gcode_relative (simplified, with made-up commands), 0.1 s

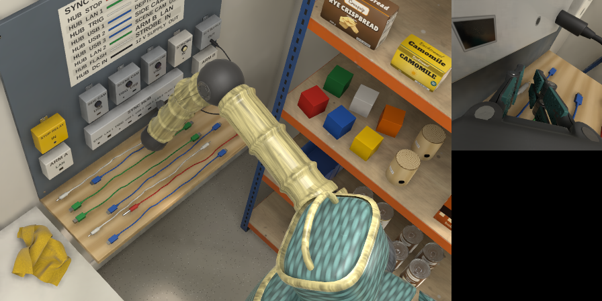R 873 -489 59, 38 -78 -50, -90 -44 0, 21. Base. Camera 41 466 1696, 30 -48 -82, -76 -65 11

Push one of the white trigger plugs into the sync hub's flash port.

G91 G1 X0.0 Y0.1 Z-1.0 A0.0 B0.0 C-2.0 S21.1
